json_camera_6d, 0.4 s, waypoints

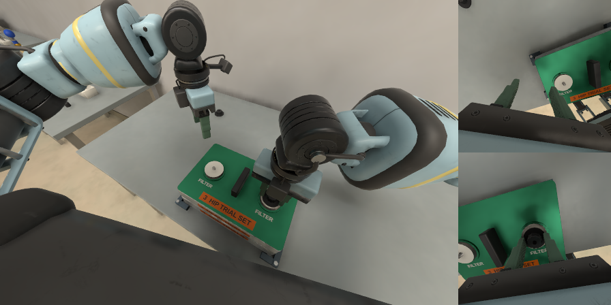R 104 102 363, 0 63 78, 85 41 -32, 36. L -75 -74 419, -1 63 77, 43 70 -57, 61. Base. Camera 1287, 0 -63 -78
{"right": {"position": [0.104, 0.102, 0.363], "rotation": [0.519, -0.666, 0.535, 0.855, 0.406, -0.324], "gripper": 0.036}, "left": {"position": [-0.075, -0.074, 0.419], "rotation": [0.901, -0.333, 0.279, 0.434, 0.699, -0.568], "gripper": 0.061}, "base": [0.000, 0.000, 0.000]}

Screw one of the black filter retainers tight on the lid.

{"right": {"position": [0.104, 0.102, 0.363], "rotation": [0.515, -0.669, 0.537, 0.857, 0.401, -0.322], "gripper": 0.000}, "left": {"position": [-0.075, -0.074, 0.419], "rotation": [0.900, -0.334, 0.279, 0.435, 0.699, -0.568], "gripper": 0.061}, "base": [0.000, 0.000, 0.000]}
